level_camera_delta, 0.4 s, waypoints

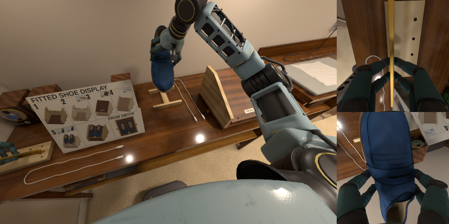R -21 246 480, -36 84 42, -93 -32 -16, 81, tips 19 -50 132, 19 47 131, -19 49 132, -19 -44 131. L -676 500 132, -1 100 1, -29 -1 96, 0, tips 19 5 129, 19 -9 130, -19 -8 130, -19 5 130. Base. Camera 593, 0 80 60, 100 0 0

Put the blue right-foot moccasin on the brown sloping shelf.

R501499499501500500486t500540494i499440478m499440481r499558477 L624473522528523503500t499472479i500543460m500544459r500456457 B500500500
